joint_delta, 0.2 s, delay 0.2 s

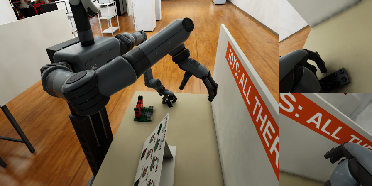R joints 94 42 -63 95 -114 90 -109, 537 50 1237, 0 0 -100, 100 0 0, 96, tips 17 -13 122, 29 106 123, 6 107 125, -18 107 121. L joints -35 83 -44 103 -28 -41 148, 223 506 766, 0 -1 -100, -66 -75 1, 23, tips 17 -19 108, 26 -73 109, 6 -43 74, -13 -40 67. Torso joints 767. Base. Camera 675 -517 1606, -49 68 -55, 84 53 -9

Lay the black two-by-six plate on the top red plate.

R500498500498500500500500 L512477495478495505491499t500499500i500500501m500500501r500500500 B500500500
